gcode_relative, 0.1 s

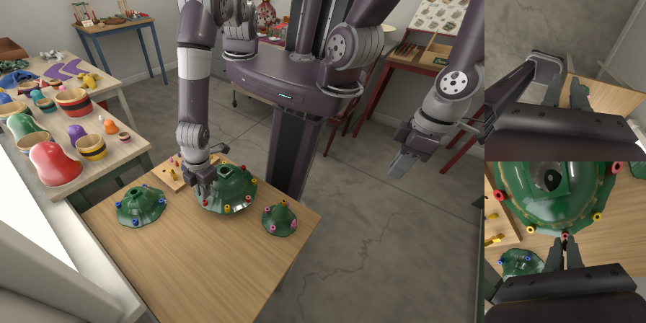R 459 12 891, 0 0 -100, -2 100 0, 12. L 171 417 1050, 0 -1 -100, 99 11 0, 22. Base. Camera 695 363 1429, -55 -46 -70, -65 76 1

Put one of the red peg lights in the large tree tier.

T1 G91 G1 X0.6 Y0.8 Z-2.0 A0.0 B0.0 C0.0 S9.0
